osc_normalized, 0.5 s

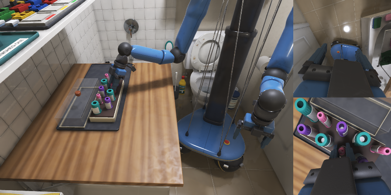R 477 -566 85, 44 -23 -87, -46 -89 0, 25. L 510 150 55, 0 0 -100, 0 -100 0, 94. Camera 1078 -10 683, -66 -37 -66, -46 89 -4

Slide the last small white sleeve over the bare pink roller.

[-0.002, 0.005, 0.006, 0.000, 0.000, 0.323, 0.25, 0.000, 0.000, 0.000, 0.000, 0.000, 0.000, -1.00]
